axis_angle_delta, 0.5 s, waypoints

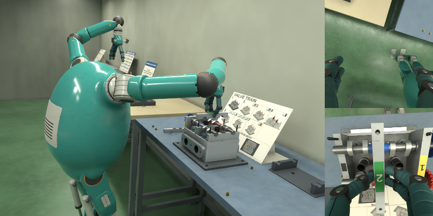R 436 -353 1072, 0 0 -100, 23 97 0, 13, tips 0 -14 145, 12 16 146, -12 15 146. L 337 429 1255, 0 0 -100, 0 -100 0, 126, tips 0 75 145, 12 -74 147, -12 -74 147. Base. Camera -558 -1203 1400, 61 76 -24, 79 -61 7

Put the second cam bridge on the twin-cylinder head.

right position: 0.3 0.0 -0.9; rotation: 0.68 0.42 0.60 0.9; gripper: 0.0; thumb: 0.0 1.4 -0.6; index: 0.0 -1.1 -0.4; middle: 0.0 -1.4 -0.6
left position: 0.0 0.0 0.0
base: 0.0 0.0 0.0
